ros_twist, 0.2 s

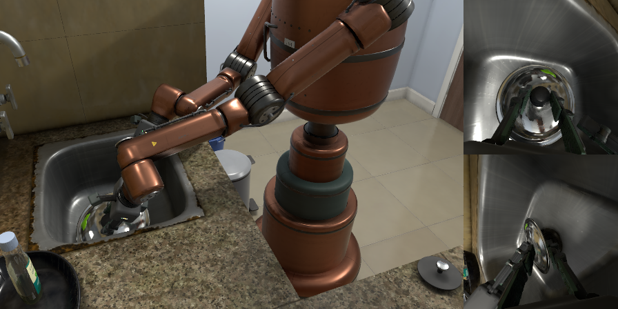R 700 90 804, 58 31 -75, -48 -62 -62, 31. L 777 191 766, 36 -50 -79, -30 -86 41, 45. Camera 739 1036 1540, -29 -76 -58, -94 35 1

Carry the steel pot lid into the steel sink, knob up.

right_twist: {linear: {x: -0.078, y: -0.024, z: 0.132}, angular: {x: 0.41, y: -0.28, z: 0.00}}
right_gripper: {position: 0.031}
left_twist: {linear: {x: -0.037, y: -0.038, z: -0.050}, angular: {x: 0.50, y: -0.45, z: 0.00}}
left_gripper: {position: 0.037}
